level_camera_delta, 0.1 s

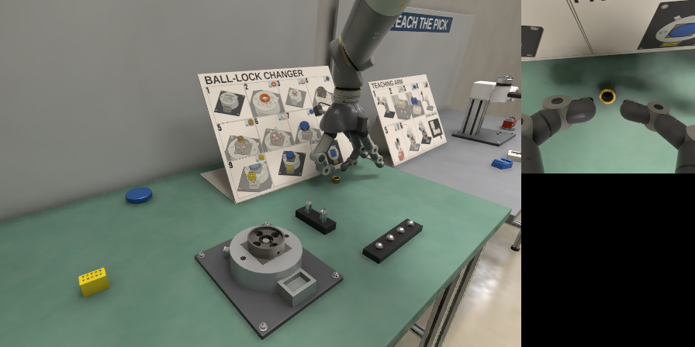R 197 305 667, 0 100 0, 88 0 47, 24, tips 0 -25 158, 30 125 157, 0 23 160, -30 120 161. Base. Camera 337, 0 43 91, 100 -1 0

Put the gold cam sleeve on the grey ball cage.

R501513501500501500501t500501499i500500501m500500500r500505496 B500500500
